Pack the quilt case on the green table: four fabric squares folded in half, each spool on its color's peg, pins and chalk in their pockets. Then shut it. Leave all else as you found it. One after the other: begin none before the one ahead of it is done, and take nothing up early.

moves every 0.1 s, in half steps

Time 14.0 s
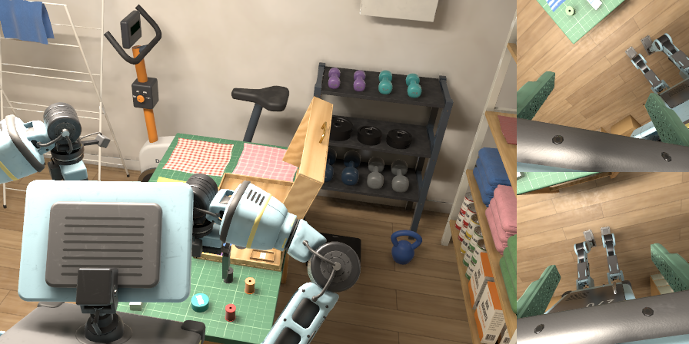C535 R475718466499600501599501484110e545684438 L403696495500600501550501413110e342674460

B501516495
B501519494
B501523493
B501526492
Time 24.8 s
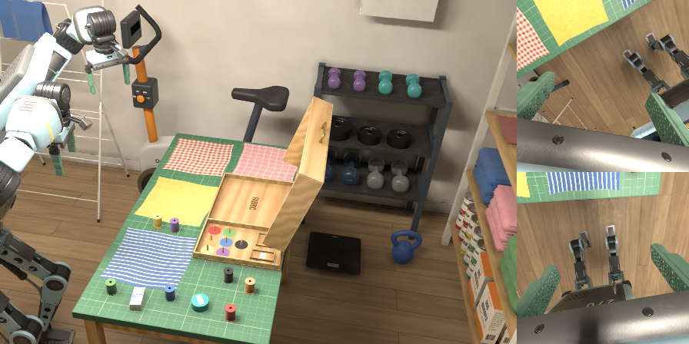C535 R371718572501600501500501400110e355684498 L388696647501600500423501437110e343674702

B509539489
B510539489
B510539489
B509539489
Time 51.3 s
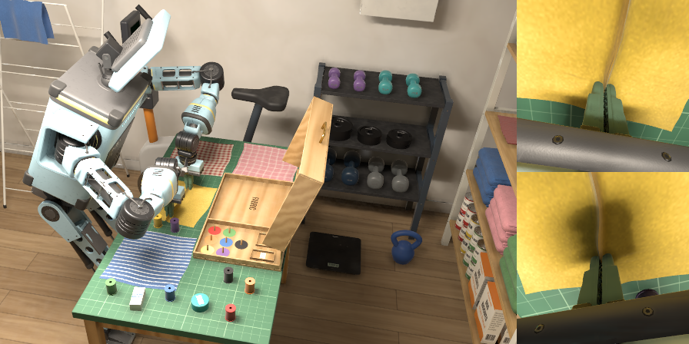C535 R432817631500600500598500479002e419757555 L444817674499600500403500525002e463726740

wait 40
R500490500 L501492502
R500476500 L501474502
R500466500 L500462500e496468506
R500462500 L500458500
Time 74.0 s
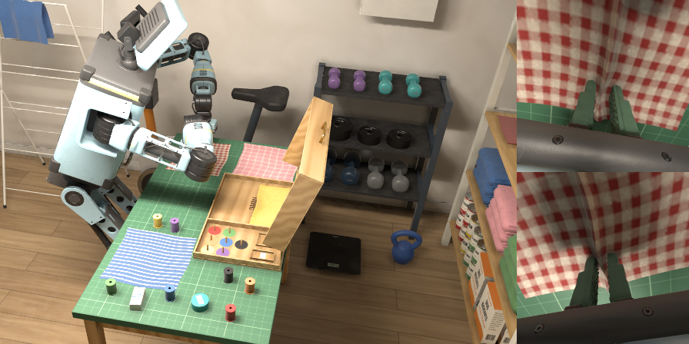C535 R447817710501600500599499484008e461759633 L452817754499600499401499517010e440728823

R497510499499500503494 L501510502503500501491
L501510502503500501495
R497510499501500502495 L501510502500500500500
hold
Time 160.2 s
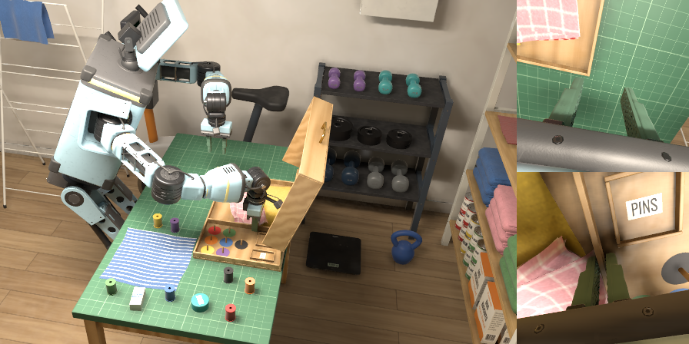C535 R511814614500600500484499401010e440747585 L471780684500600500401500517046e458732760

hold
hold
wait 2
R499500498500500500496
R499500498500500500497
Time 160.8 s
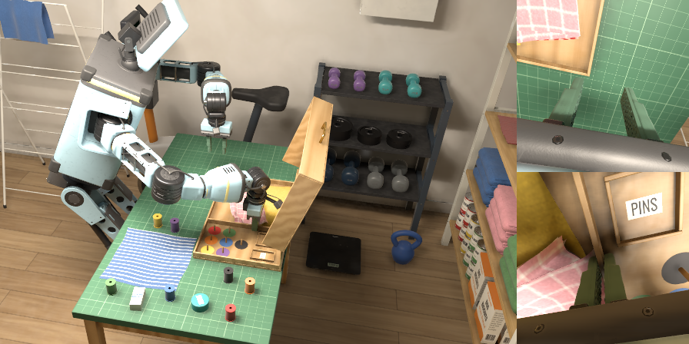C535 R511814614500600500484500401006e440747585 L471780684500600500401500517046e458732760

R500500500
R500500500500500500509
hold
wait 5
R500496500
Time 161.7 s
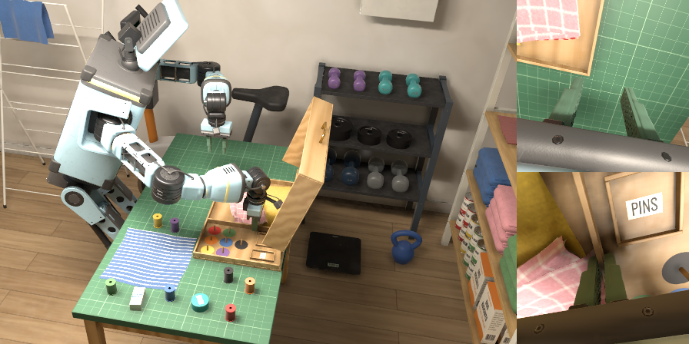C535 R511814614500600500483500401007e440747585 L471780684500600500401500517046e458732760

R500492500
R500488500
R500486500500500500509
R500486500
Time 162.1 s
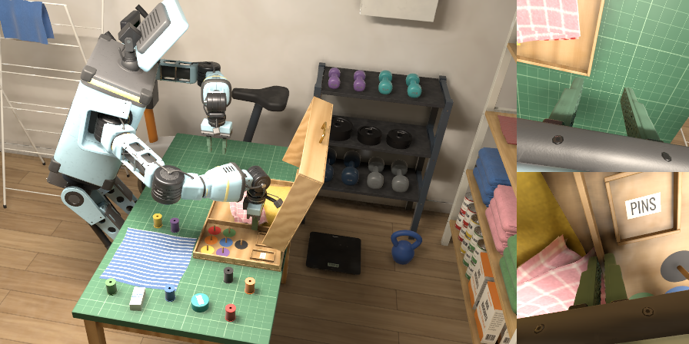C535 R511812614500600500483500401007e440747585 L471780684500600500401500517046e458732760

R499486498
R499488498
R500490500
R500492500
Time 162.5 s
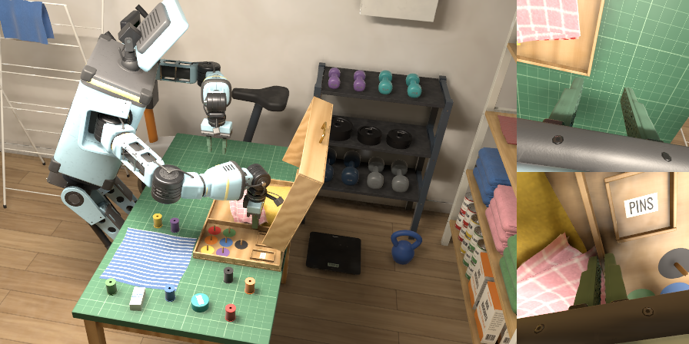C535 R511811614500600500483500401007e440746585 L471780684500600500401500517046e458732760

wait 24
R499496498500500500508
R499494498
R500492500
R500490500
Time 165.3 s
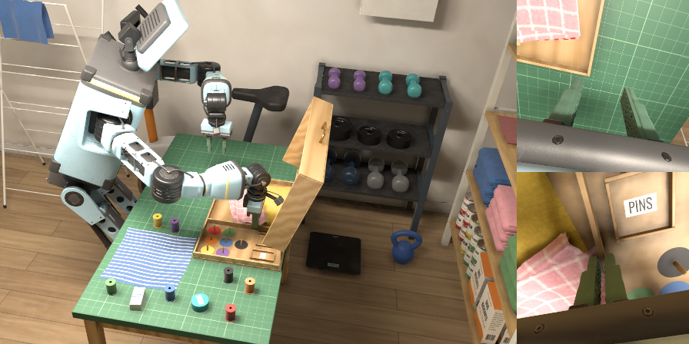C535 R511810614500600500483500401007e440746585 L471780684500600500401500517046e458732760

R500490500
hold
R499498498500500500497
hold
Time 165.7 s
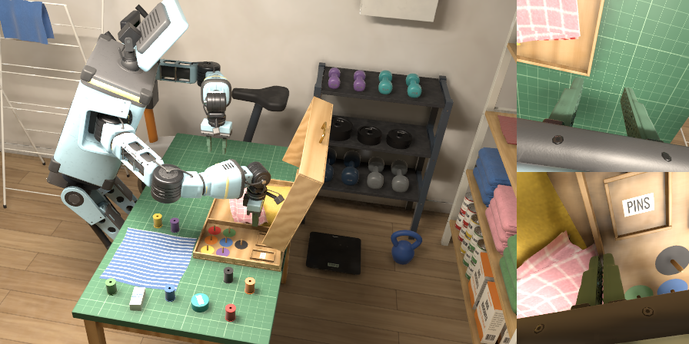C535 R511809614500600500483500401000e439745584 L471780684500600500401500517046e458732760

R500500500
hold
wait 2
R500492500
R500484500
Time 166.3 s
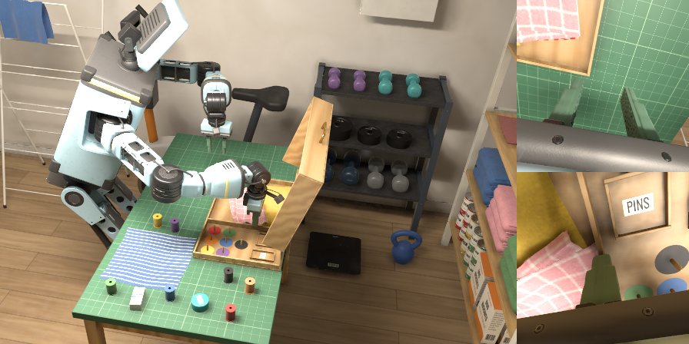C535 R511808614500600500483500401000e439745584 L471780684500600500401500517046e458732760

R500480500
R500484504
R492490520
R484496537
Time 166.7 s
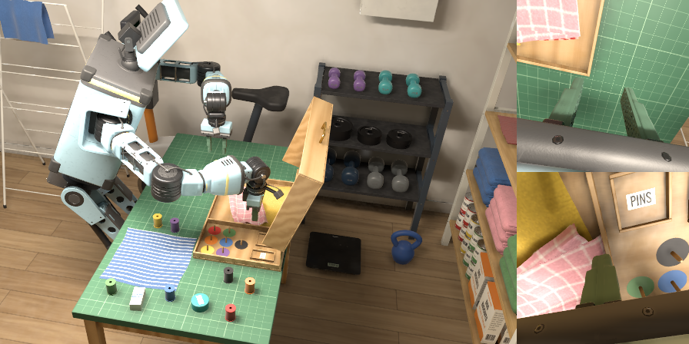C535 R510805616500600500483500401000e439744584 L471780684500600500401500517046e458732760

R482500545
R481500547
R483500546
R483500542
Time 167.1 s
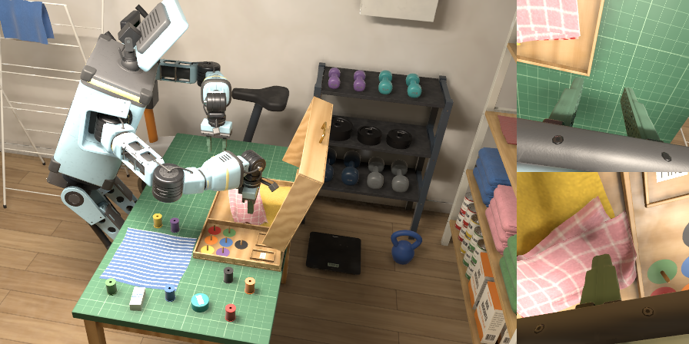C535 R506805627500600500483500401000e440745585 L471780684500600500401500517046e458732760

R489500528
hold
hold
hold
R498500483500500500509
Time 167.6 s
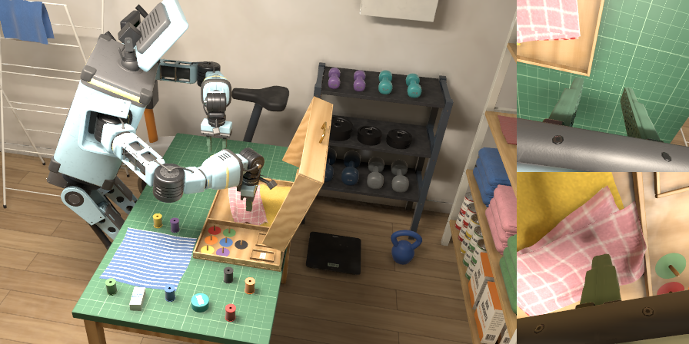C535 R505805629500600500483500401000e441745585 L471780684500600500401500517046e458732760

R497498466500500500516
R495498458
R493498459500500500510e482490482
R494498461e482488482
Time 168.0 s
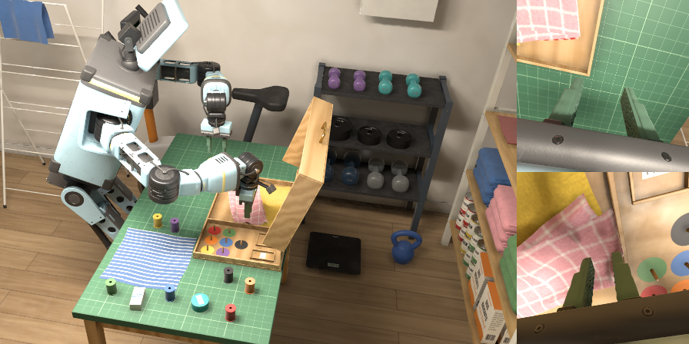C535 R504804621500600500483500401024e437744582 L471780684500600500401500517046e458732760

R495498462
R496506478
R498512492
R500516500
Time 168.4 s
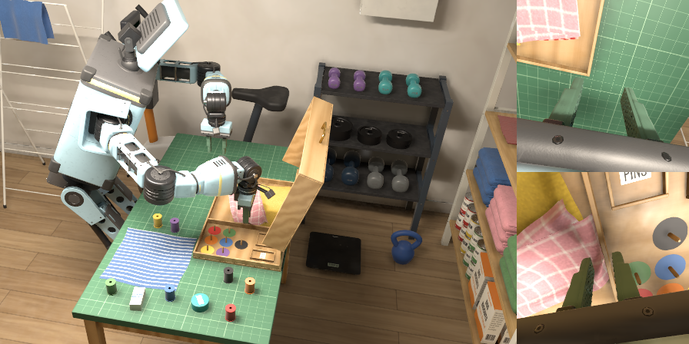C535 R503805616500600500483500401024e434743580 L471780684500600500401500517046e458733760

R501516502
R500516500
R500516500
R500510500
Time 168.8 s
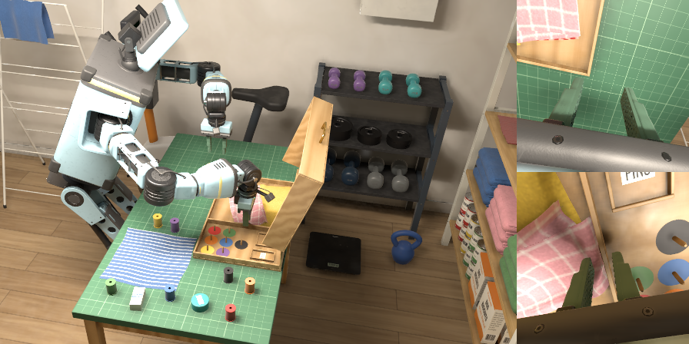C535 R503809616500600500483500401024e435745580 L471780684500600500401500517046e458733760

hold
hold
R500500500500500500477
hold
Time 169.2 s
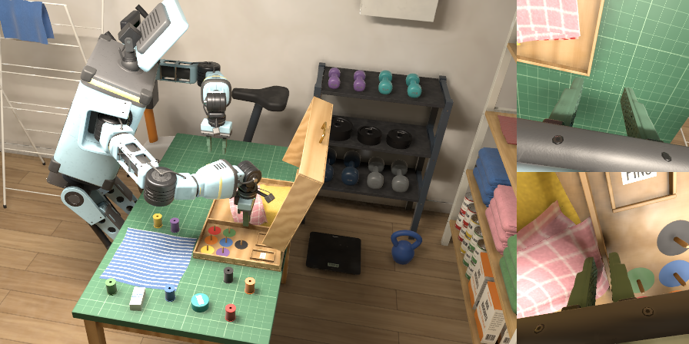C535 R503809616500600500483500401009e435745580 L471780684500600500401500517046e458733760

hold
hold
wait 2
R499492503
R500484504
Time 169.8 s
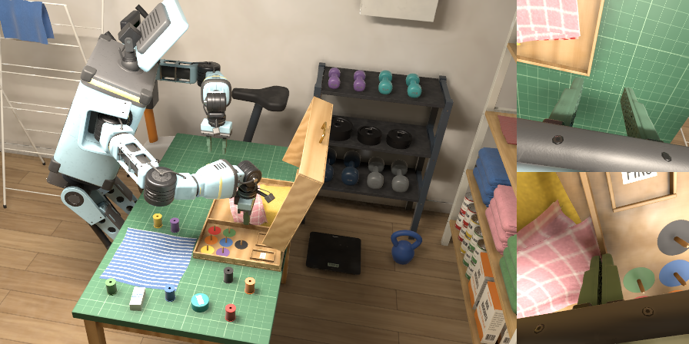C535 R503809616500600500483500401002e435745580 L471780684500600500401500517046e458733760

R501482506
R498484505
R498484505
R498482505
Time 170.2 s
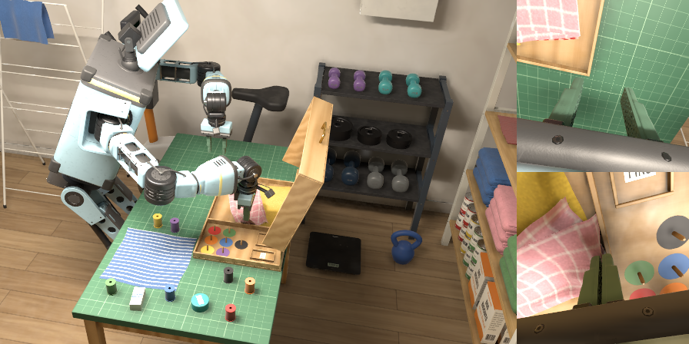C535 R503805617500600500483500401002e435744580 L471780684500600500401500517046e458733760

R499482507
R499484507
R500490504
hold
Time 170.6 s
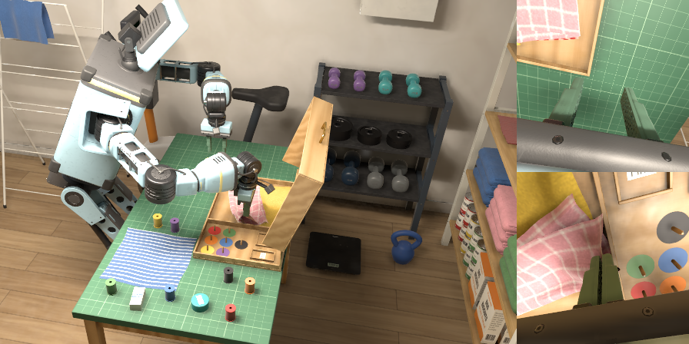C535 R502802619500600500483500401002e435743580 L471780684500600500401500517046e458733760

hold
hold
hold
R496478511501500497500 L497492512
R494454523500500496500 L494486525
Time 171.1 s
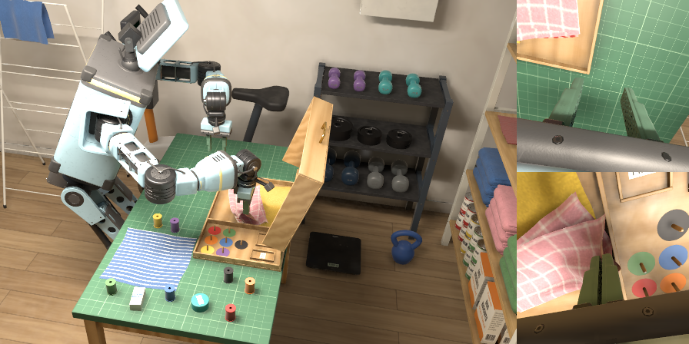C535 R502798620501600500483500401002e435742580 L470779686500600500401500517046e458732761

R493442528499500494500 L493482530
R493444526499500494500 L493484532
R492444524499500494500e502474499 L494484529
R493444526 L493482528
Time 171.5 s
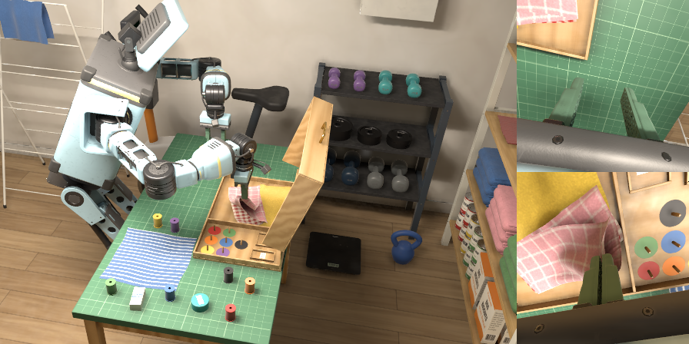C535 R500786626506600499483500401002e435738579 L469775693500600500401500517046e458731768

R493444526498500496500 L493482530
R493448526499500494500 L493484530498500501500
R491448527499500494500 L494484525492500502500
R488448526499500494500 L494486521484500503500
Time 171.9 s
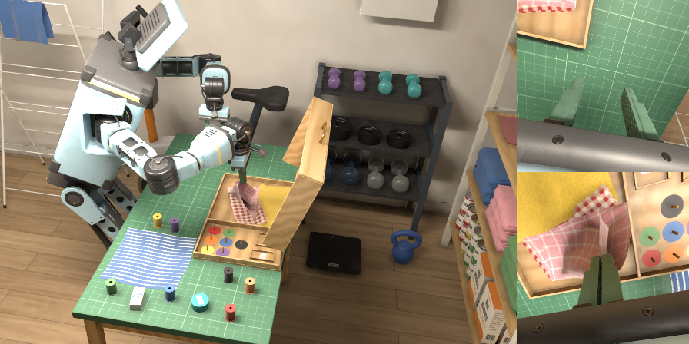C535 R498774632510599498484500401002e437734580 L467771698500600496401500517046e458730775

R488450526499500494500 L494488519478500504500
R487450524499500494500 L493486517477500502500
R487452524500500496500 L493486517478500504500
R487450524500500496500 L494486519478500504500
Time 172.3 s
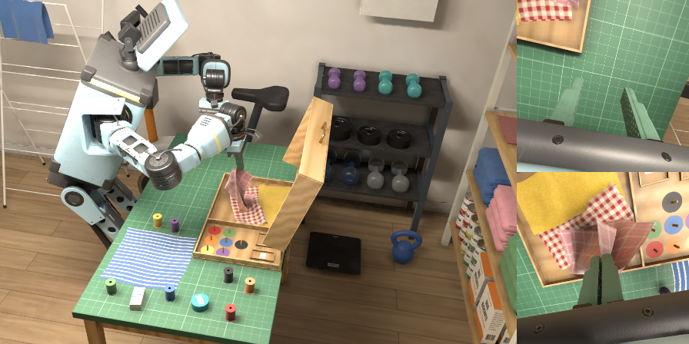C535 R496763637515599498483500401002e438731582 L466768702497598478401500517046e457734787

R488450526499500494500 L494486519478500504500
R488450526499500494500e510474511 L494486519478500504500
R487452524497500495500 L494486519478500504500
R489454523499500494500 L494486516479500503500
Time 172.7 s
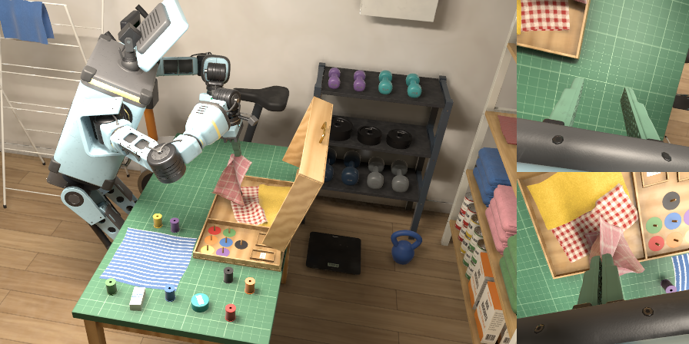C535 R493752642520598496483500401002e440725584 L465765707494592462401500516046e453739798

R492472515 L497492508487500502500
L499498503
hold
R502500499
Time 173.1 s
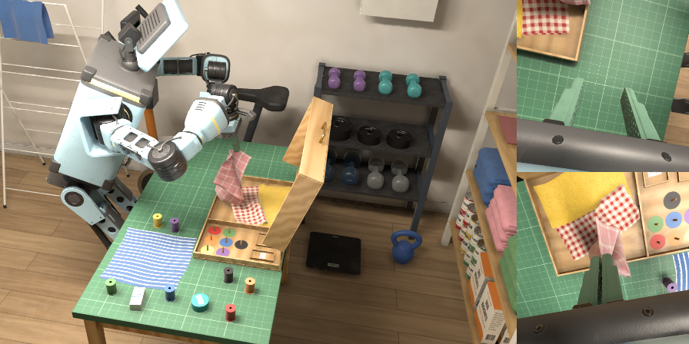C535 R492750644521598497483500401002e441724585 L464764707494591459401501516046e452741801

hold
hold
hold
hold
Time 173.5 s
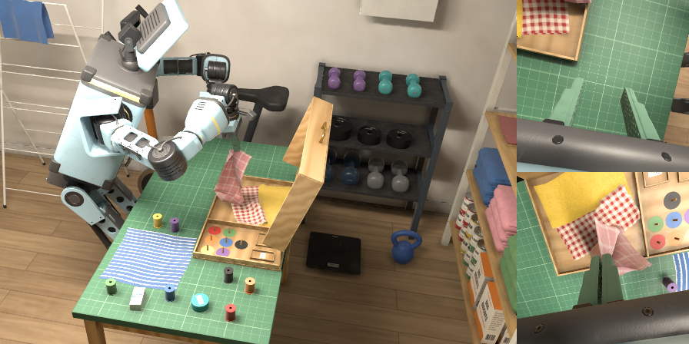C535 R492749644521598497483500401002e441724585 L464764707494591459401500516046e452740801

hold
hold
hold
hold
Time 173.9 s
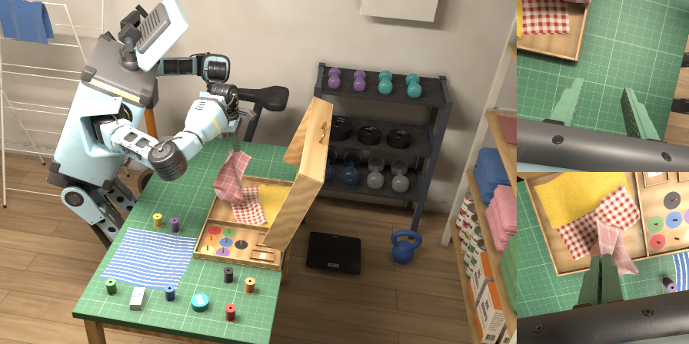C535 R492749644521598497483500401002e441724585 L464764707494591459401500516046e452740801

hold
R494472501498500496500e496474500
R490444503498500492500e491454500
R488432503500500491500e487446500 Le499498503
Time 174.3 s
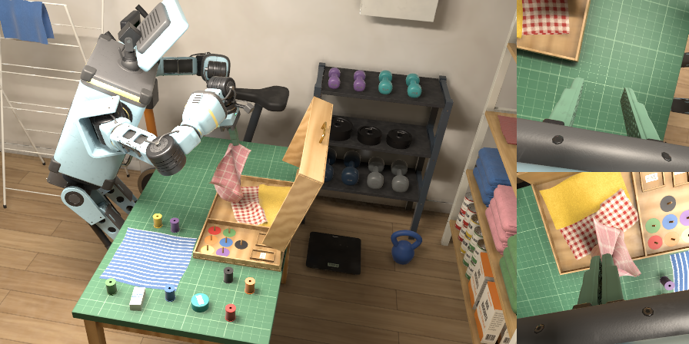C535 R491742644525597496483500401002e440719585 L464764707494591459401501516046e452740801

R488436503498500492500e487450502
R488436503498500492500e486450503
R489434505498500492500e487452506
R489434505498500492500e486452507
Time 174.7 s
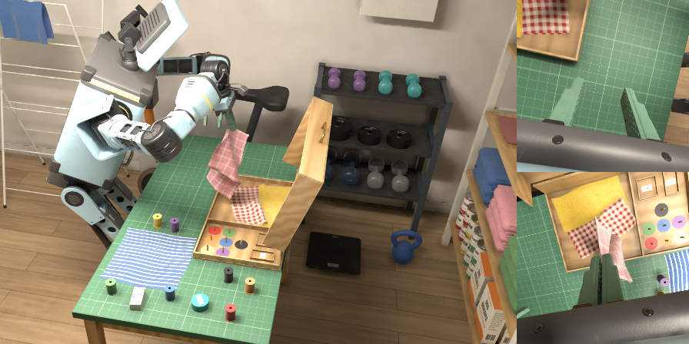C535 R488727645530595495483500401002e437708586 L464764707493591459401500516046e452740801

R487438504498500492500e485458505
R469460504e482474495
R449490505
R441500507
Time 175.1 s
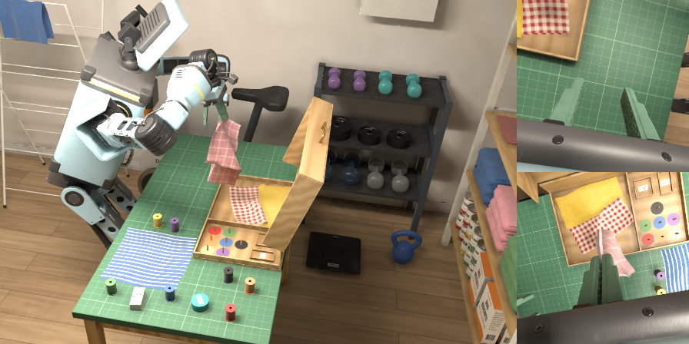C535 R480720646534594494483500401002e434702585 L464764707494591459401500516046e452740801

R439502507
R439500507
R439500507
R438500506
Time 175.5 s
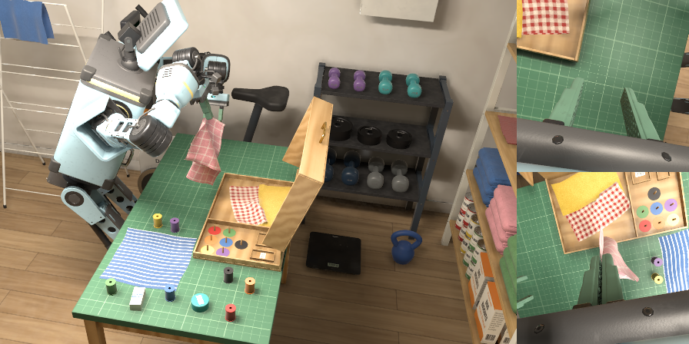C535 R467721648534594494483500401002e430701583 L464764707494591459401500516046e452740801

R440500505e480490490
R441500507e480488492
R441500507e484490494
R441500507e489492496
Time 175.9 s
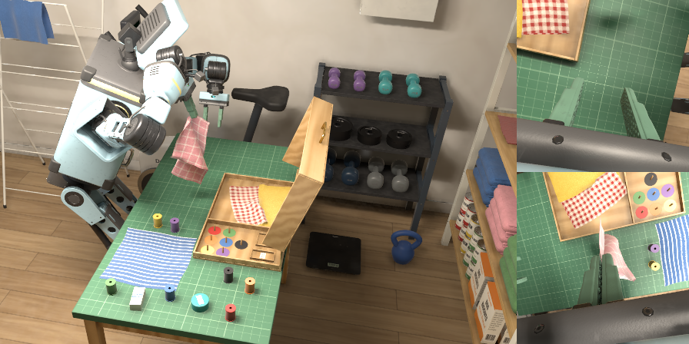C535 R454720649534594494483500401002e426699581 L464764707494591459401500516046e452740801

R445500507e495494498
R466500503
hold
hold
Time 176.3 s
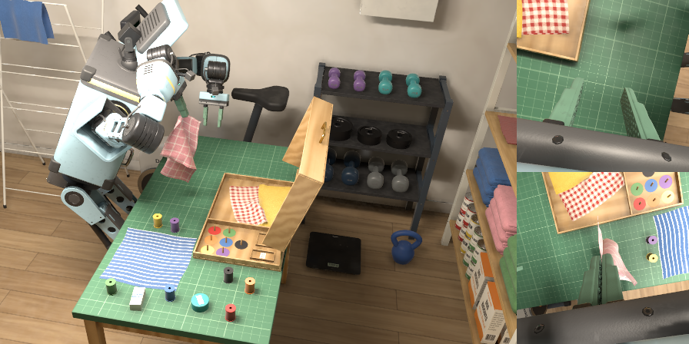C535 R447720650534594494483500401002e425698581 L464764707494591459401500516046e452740801

hold
hold
R501500506500498500500 L500500504 B500499499
R504500513 L500500513 B499497497
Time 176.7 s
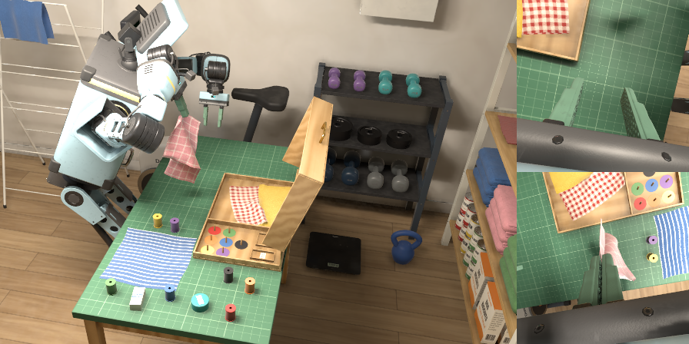C535 R448720650534594494484500401002e425698581 L464764708494591459401501516046e452740801

R508500521500498500500 L502500523500498500500 B499494494
R510500529500496500500 L501500530500496500500 B498490490
R510500535500494500500 L501500538500496500500 B497488488
R512500539502494499500 L501500539500494500500 B497487487
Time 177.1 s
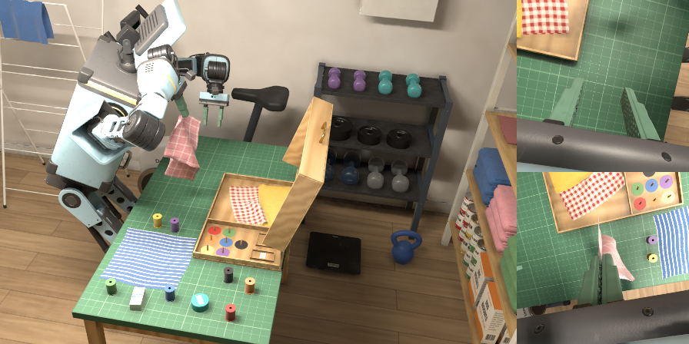C535 R448720650534594494484500401002e426695580 L464764708493591459401501517046e451741801

R513500540502496499500 L501498544500494500500 B498487487
R511500537500496500500 L501500539500496500500 B498489488
R510500529500496500500 L504500531 B498491491
R506500522 L502500521500498500500 B498494494
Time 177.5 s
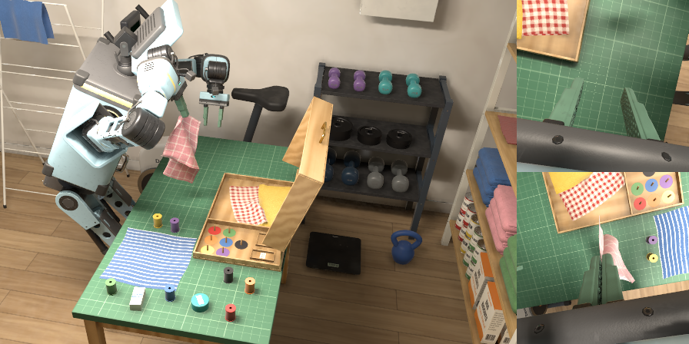C535 R448721650534594494483500401002e426693579 L465764707493591459401501517046e450741800

R503500510500498500500 L499500512 B499497497
hold
hold
hold
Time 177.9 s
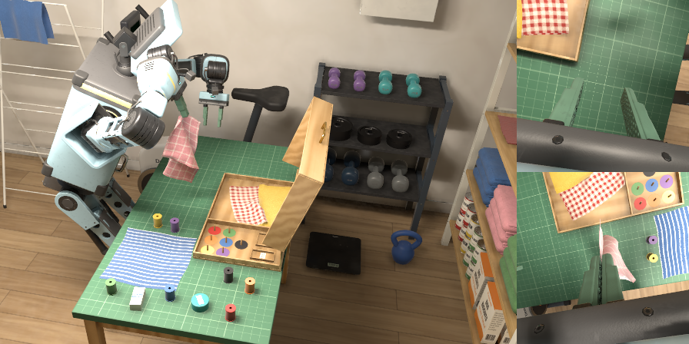C535 R448721650534594494484500401002e426692579 L464764708494591459401501517046e450741800

hold
hold
R500500500
hold
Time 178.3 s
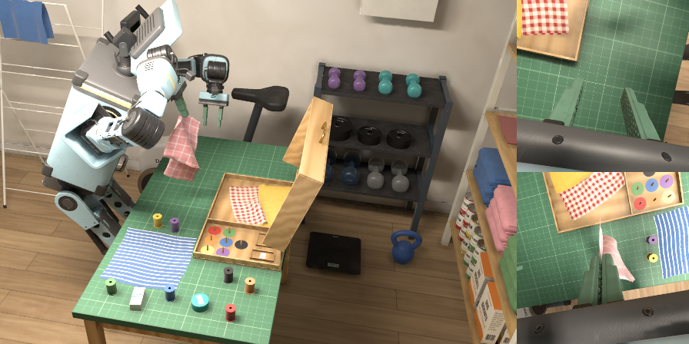C535 R448721650534594494484500401002e426692579 L464764707494591459401501517046e450741800

hold
hold
hold
hold
hold
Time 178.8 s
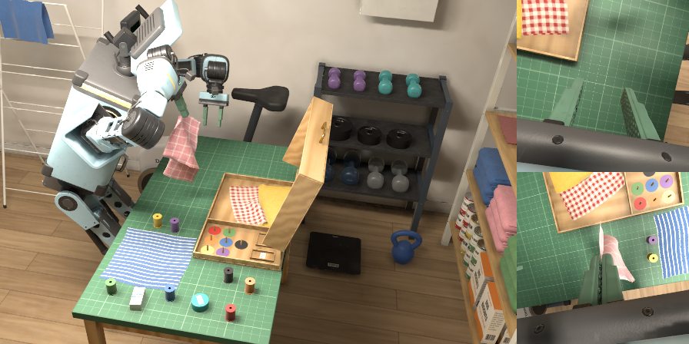C535 R448721650534594494484500401002e426692579 L464764707494591459401501517046e450741800

hold
hold
R515492517499500494500 L513490505
R519488522498500492500 L526482507
L519486506
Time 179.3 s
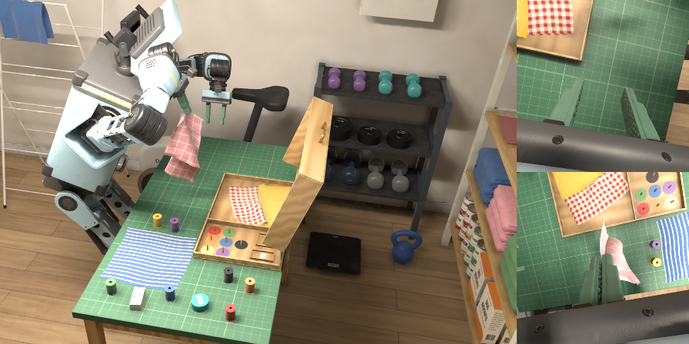C535 R450719653537593494484500401002e428691582 L468762708493591459401501517046e450740800

L505496502
R499500498
hold
hold
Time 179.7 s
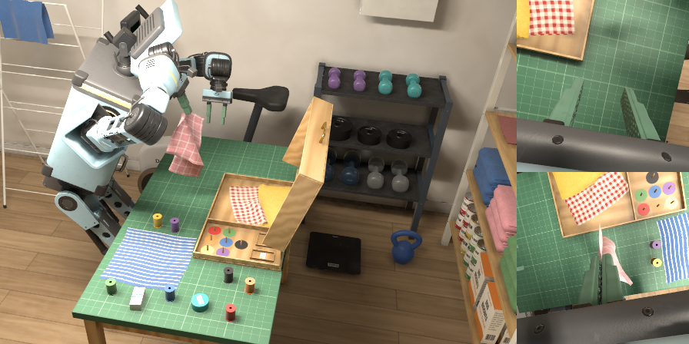C535 R450719652537593494484500401002e428691582 L468761708494591459401501517046e450740800

hold
hold
hold
hold
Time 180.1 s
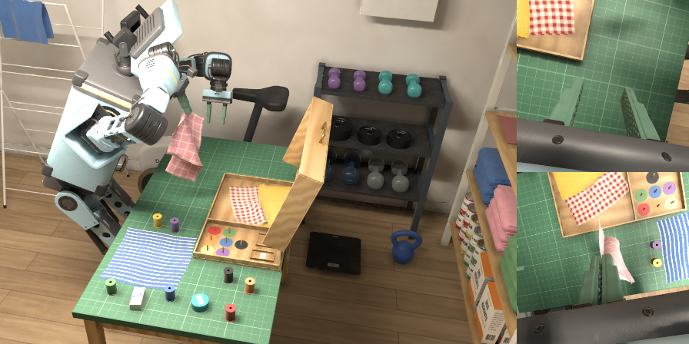C535 R450719653537593494484500401002e428691582 L468761708494591459401501517046e450740800

hold
hold
hold
hold
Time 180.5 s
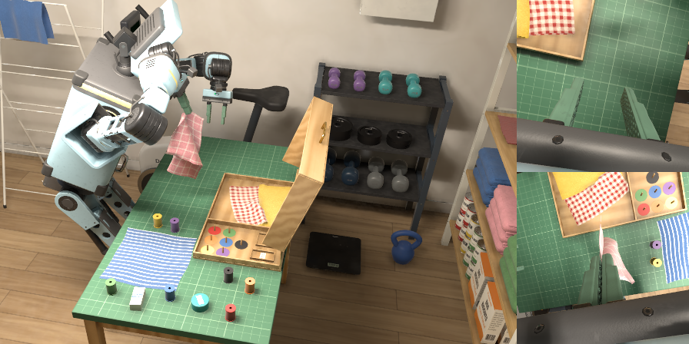C535 R450719653537593494484500401002e428691582 L468761708494591459401501517046e450740800

hold
hold
hold
hold
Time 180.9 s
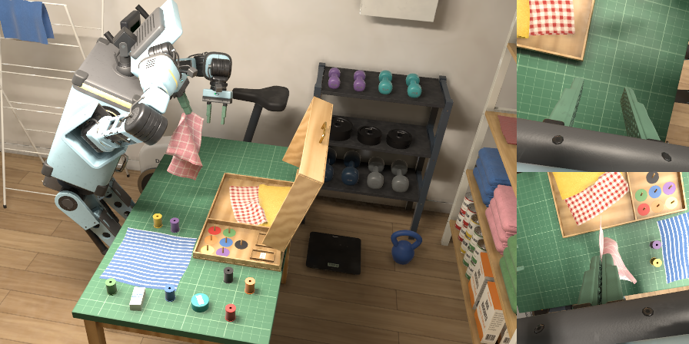C535 R450719653537593494484500401002e428691582 L468761708494591459401501517046e450740800

hold
hold
hold
hold
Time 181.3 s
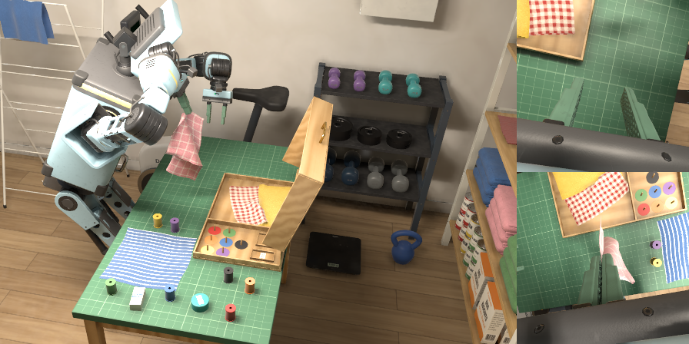C535 R450719653537593494484500401002e428691582 L468761708494591459401501517046e450740800

hold
hold
hold
hold
R504500500 L504498500
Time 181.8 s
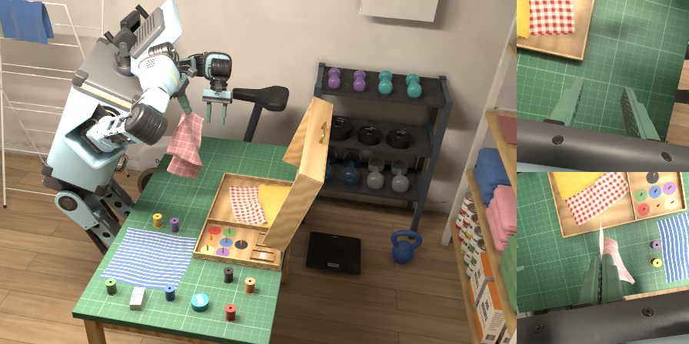C535 R450719653537593494484500401002e428691582 L468761708494591459401501517046e450740800

R530496503 L520494504
R558492505 L538492504
R572492505 L546490507
R573490504 L546490507501498502500
